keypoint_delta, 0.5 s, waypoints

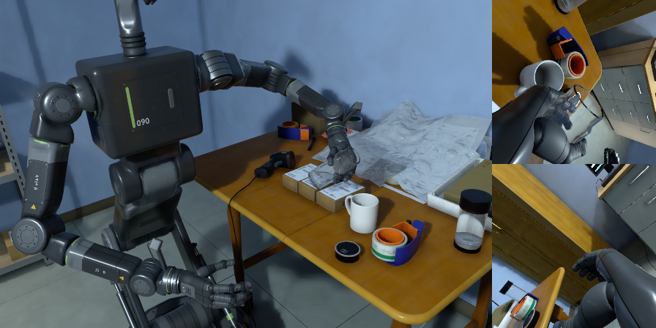R -64 654 780, 91 4 40, 41 0 -91, 81, tips 15 -1 124, 21 95 125, 4 94 125, -13 95 122, -28 96 107. L 224 531 1070, -55 11 -83, -62 -72 31, 33, tips 15 -26 123, 20 -88 127, 4 -62 125, -12 -71 121, -28 -82 109. Camera 725, -3 42 91, 100 7 0

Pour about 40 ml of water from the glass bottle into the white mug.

R500500500502500496498500504t500500500i500500500m500500500r500500500l501500500 L511526493511503494473496517t501474492i500505500m501513495r500498500l500505501
